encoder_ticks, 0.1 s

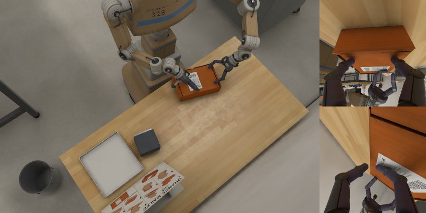R joints 14 0 -27 96 -26 -55 -121, 465 -5 98, 58 49 -65, -80 19 -57, 16, tips 0 -19 146, 0 14 145. L joints 73 26 -89 60 -61 25 -69, 435 134 90, -13 -61 -79, 97 -23 2, 85, tips 0 51 146, 0 -51 146. Torso joints 567. Base. Camera 934 -560 1613, -29 19 -94, 49 87 3
2203,2053,1739,3142,1751,1425,669,16,0,-19,146,0,14,145,2877,2346,1030,2736,1350,2337,1266,85,0,51,146,0,-51,146,567,0,0,2048

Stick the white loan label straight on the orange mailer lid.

2205,2054,1735,3137,1758,1427,666,21,0,-19,146,0,19,147,2878,2333,1020,2714,1344,2347,1264,86,0,51,146,0,-51,147,566,0,0,2048
